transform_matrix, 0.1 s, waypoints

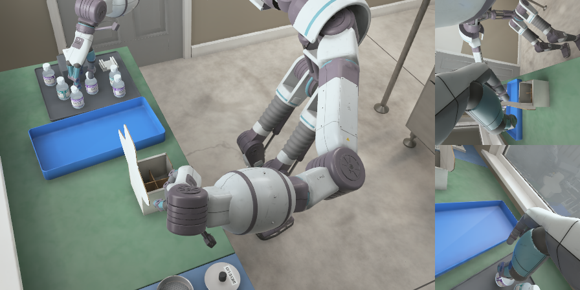R 740 -277 162, 1 1 -100, 83 56 1, 28, tips 21 25 153, 22 91 154, 9 54 92. L 736 418 301, 34 -55 -76, 80 60 -7, 20, tips 22 -30 153, 23 -86 155, 9 -54 93. Base. Camera 1002 1073 1234, -36 -58 -73, -87 48 5
right matrix: -0.565 0.825 0.010 0.740 0.825 0.564 0.010 -0.277 0.002 0.014 -1.000 0.162; gripper: 0.028; thumb: 0.021 0.025 0.153; index: 0.022 0.091 0.154; middle: 0.009 0.054 0.092
left matrix: -0.496 0.798 0.343 0.736 0.583 0.599 -0.550 0.418 -0.644 -0.073 -0.762 0.301; gripper: 0.020; thumb: 0.022 -0.030 0.153; index: 0.023 -0.086 0.155; middle: 0.009 -0.054 0.093
base: 0.000 0.000 0.000

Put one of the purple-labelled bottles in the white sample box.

right matrix: -0.617 0.787 0.009 0.762 0.787 0.617 0.001 -0.329 -0.004 0.008 -1.000 0.154; gripper: 0.023; thumb: 0.022 0.027 0.153; index: 0.022 0.088 0.154
left matrix: -0.500 0.793 0.346 0.736 0.577 0.604 -0.550 0.419 -0.646 -0.076 -0.760 0.300; thumb: 0.022 -0.030 0.154; middle: 0.008 -0.054 0.094
